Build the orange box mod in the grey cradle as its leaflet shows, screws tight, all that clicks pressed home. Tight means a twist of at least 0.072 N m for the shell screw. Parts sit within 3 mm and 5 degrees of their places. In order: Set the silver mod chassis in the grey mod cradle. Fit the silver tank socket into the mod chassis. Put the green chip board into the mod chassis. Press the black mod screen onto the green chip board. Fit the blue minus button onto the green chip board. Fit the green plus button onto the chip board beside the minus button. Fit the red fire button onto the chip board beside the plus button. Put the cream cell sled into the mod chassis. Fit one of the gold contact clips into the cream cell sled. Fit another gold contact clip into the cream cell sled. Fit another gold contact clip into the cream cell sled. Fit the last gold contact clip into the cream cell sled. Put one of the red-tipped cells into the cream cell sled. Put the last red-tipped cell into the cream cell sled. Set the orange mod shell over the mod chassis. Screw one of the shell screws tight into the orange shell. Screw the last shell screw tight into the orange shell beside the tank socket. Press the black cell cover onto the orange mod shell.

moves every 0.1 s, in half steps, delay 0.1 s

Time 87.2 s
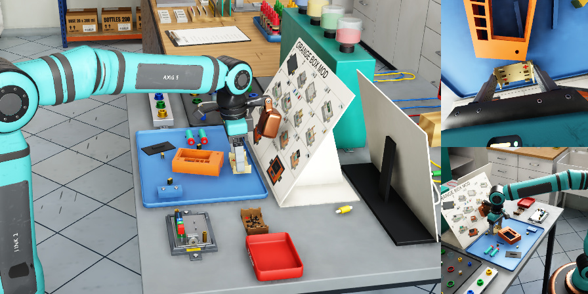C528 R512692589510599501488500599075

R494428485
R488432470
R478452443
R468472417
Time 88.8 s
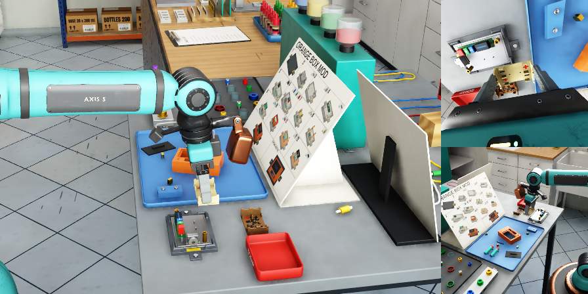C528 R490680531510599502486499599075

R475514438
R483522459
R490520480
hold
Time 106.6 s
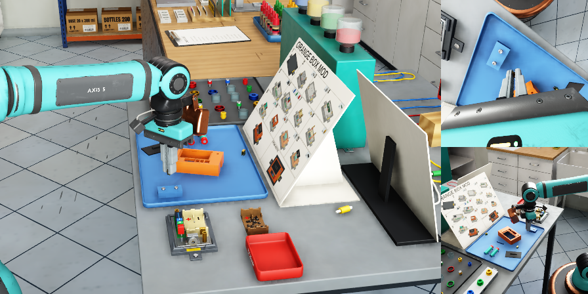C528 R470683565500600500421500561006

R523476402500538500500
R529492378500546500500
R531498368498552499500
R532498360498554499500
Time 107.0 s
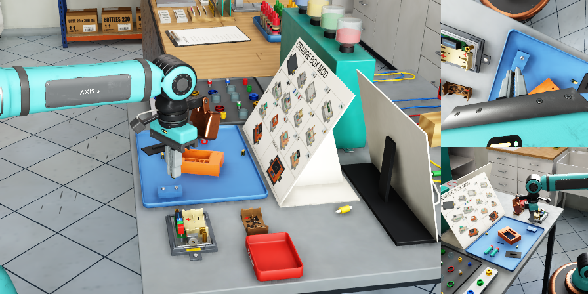C528 R475680547500600501438499579006

R532500360497554500500
R532500360497554500500
R531500365496552499500
R529500378496546499500
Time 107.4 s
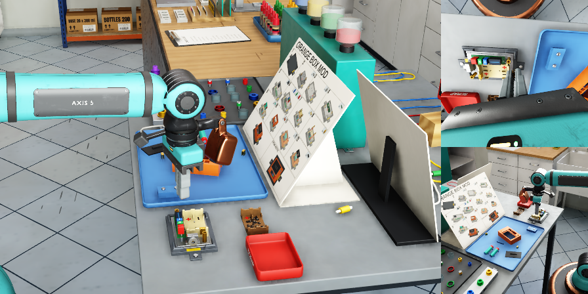C528 R480681527499600501462499592006

R522502396497538498500
R516514424498528499500
R511524450498518499500
R505522474
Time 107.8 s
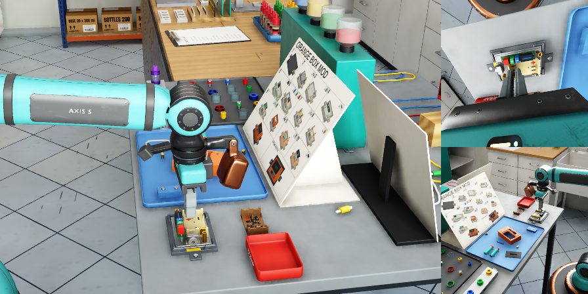C528 R484682510500600501483499599006

hold
hold
hold
hold
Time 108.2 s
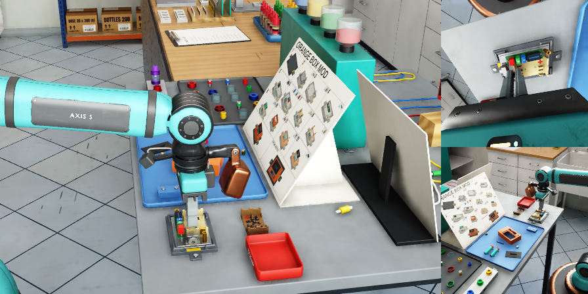C528 R484684508500600500485500599006

R497502500
R497504500
R497512500
R497518500
R498520499
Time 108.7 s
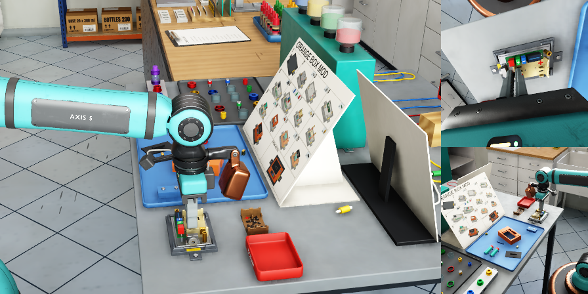C528 R484686509500600500485500599006

R498518499
R498516499
R497514500
hold
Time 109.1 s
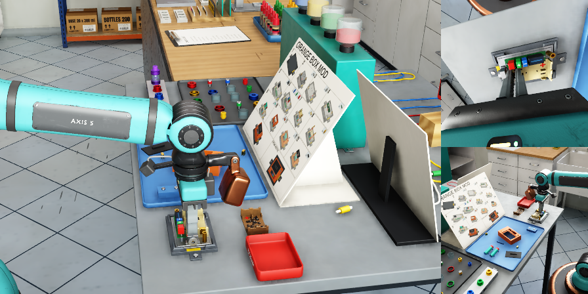C528 R484689508500600500485500599006

R499504502
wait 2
R499502502
R499500502500500500510
R499500502500500500504
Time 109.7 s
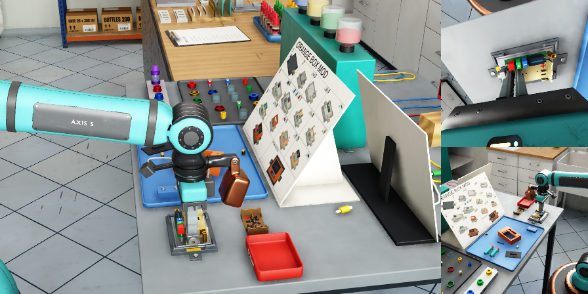C528 R484689509500600500485500599015

R498498499
hold
hold
hold
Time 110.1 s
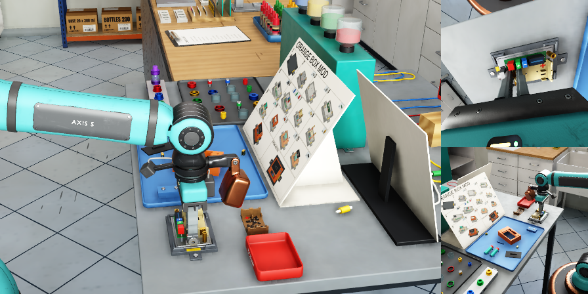C528 R484690508500600500485500599009

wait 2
R497470500
R496446505500502500500
R493436522500510500500
R487448546500522500506
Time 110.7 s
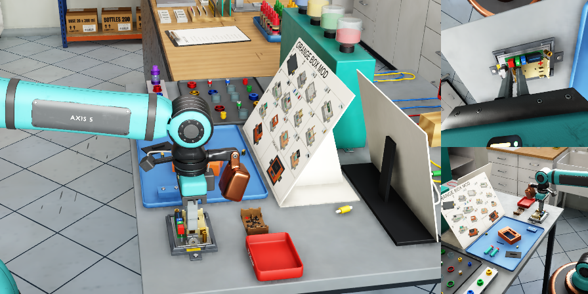C528 R484683509500600500486500599009

R481468577500536500500
R475484602500548500500
R470494621500556500500
R468498630502560501500
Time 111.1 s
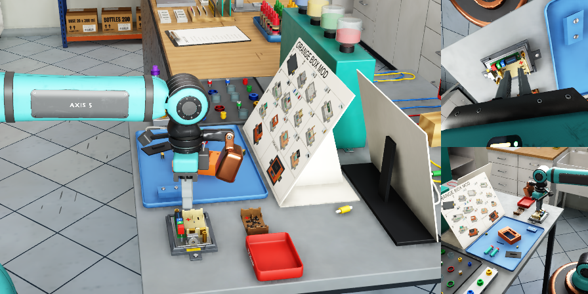C528 R481679524500600499510501599015

R467498634502562501500
R466500636502562501500
R466500636502562501500
R466500636503562500500
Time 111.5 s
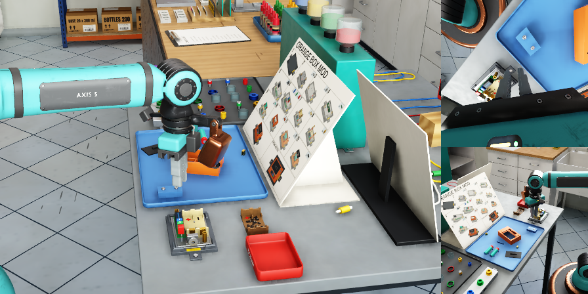C528 R476679546500600499544501590015

R466498636503564500500
R466498636503564500500
R466498636502564501500
R469500635502562501500
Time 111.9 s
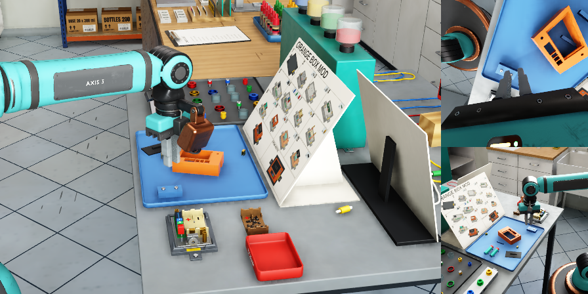C528 R471679566501600499570500571015

R467500634502560501500
R468500630502558501500
R472500615502552501500
R477504596502544501500
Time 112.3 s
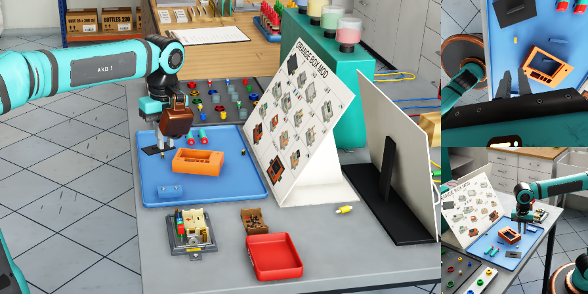C528 R466679590500600499592500539015

R484518566502532501500
R488528541502520501500
R493524519
R497512508503504500500
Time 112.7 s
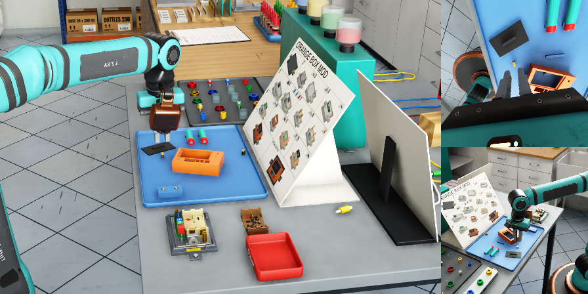C528 R463683600500600500597500525015

hold
hold
R498498499500500500500
hold
R498508499
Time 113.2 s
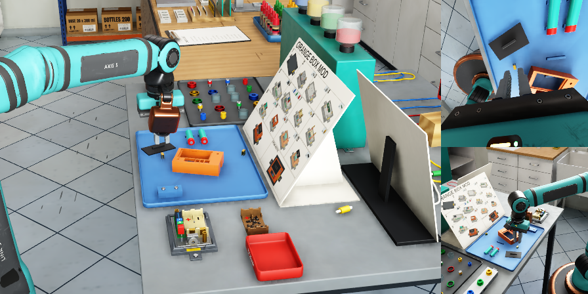C528 R463684600500600500597500525015

R500524497
R500538497
R500544497
R498538499
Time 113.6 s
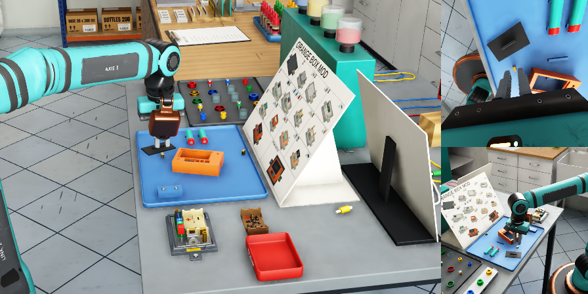C528 R464687600500600500597500525015

R498528499
R498516499
hold
hold
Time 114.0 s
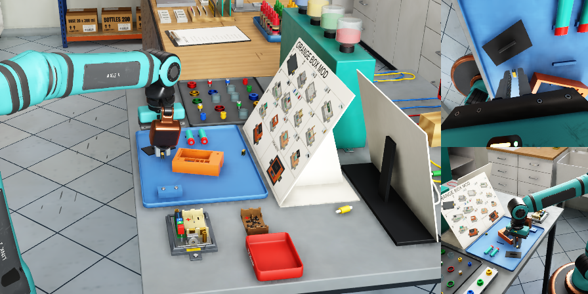C528 R464693600500600500597500525015

hold
R497498498500500500485
hold
hold
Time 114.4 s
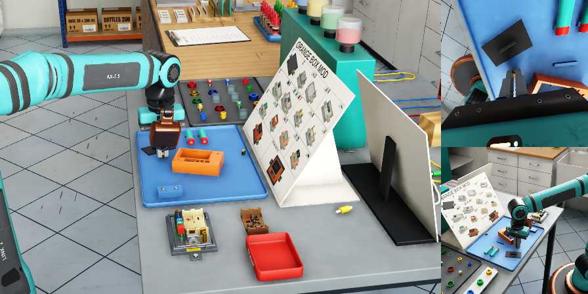C528 R463693600500600500597500525006

R498498499
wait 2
R498472499
R498446496
R501428486500494500500
R505430471500484500500
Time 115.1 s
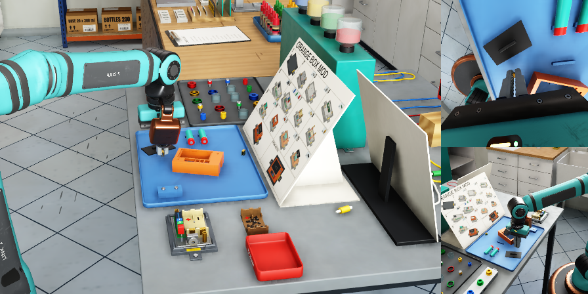C528 R464690600500600500597500525006

R512452441500468500500
R519472416501452498500
R523488392501440498500
R529496378498432499500
